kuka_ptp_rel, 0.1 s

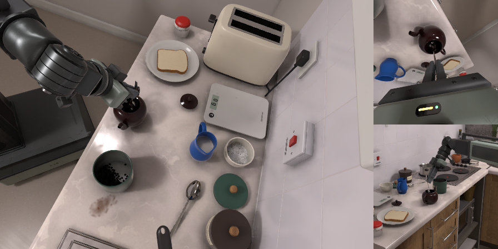R joints 68 92 35 -90 -85, 411 -516 144, 53 20 -82, -29 96 5, 7. Torso joints 755. Camera 293 -872 703, 34 33 -88, 87 -46 17

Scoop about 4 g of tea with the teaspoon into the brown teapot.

PTP_REL {A1 1.25, A2 -3.7, A3 2.58, A4 -0.16, A5 -1.41}
GRIP(0.3)
